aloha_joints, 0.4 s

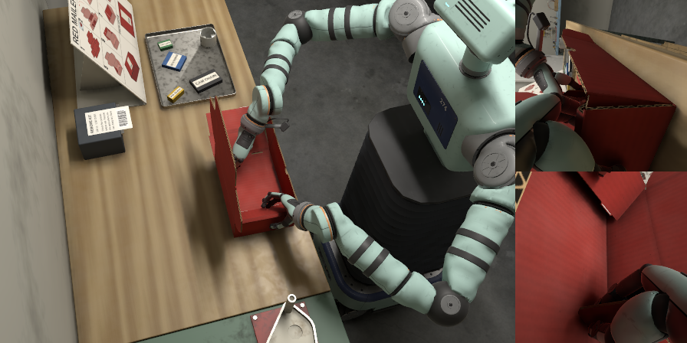R joints 62 45 -55 100 63 -69 28, 572 -98 15, 25 -18 -95, 63 78 2, 0, tips 9 37 102, 17 46 104, 4 48 103. L joints 52 54 -46 110 81 -52 -32, 530 102 45, 57 -7 -82, 4 100 -6, 42, tips 12 -21 104, 18 -75 105, 3 -76 105. Torso joints 213. Base. Camera 798 652 1216, -20 -50 -85, -96 28 6
[0.899, 0.944, -0.796, 1.917, 1.410, -0.907, -0.563, 0.52, 0.012, -0.021, 0.104, 0.018, -0.075, 0.105, 0.003, -0.076, 0.105, 1.079, 0.790, -0.958, 1.737, 1.103, -1.198, 0.497, 0.00, 0.009, 0.037, 0.102, 0.017, 0.046, 0.104, 0.004, 0.048, 0.103, 0.213, 0.000, 0.000, 0.000]

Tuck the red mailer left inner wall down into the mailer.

[0.892, 0.952, -0.791, 1.907, 1.427, -0.890, -0.595, 0.25, 0.015, -0.035, 0.100, 0.017, -0.064, 0.105, 0.003, -0.069, 0.105, 1.073, 0.777, -0.969, 1.707, 1.103, -1.183, 0.476, 0.00, 0.017, 0.063, 0.087, 0.017, 0.027, 0.094, 0.004, 0.043, 0.101, 0.213, 0.000, 0.000, 0.000]
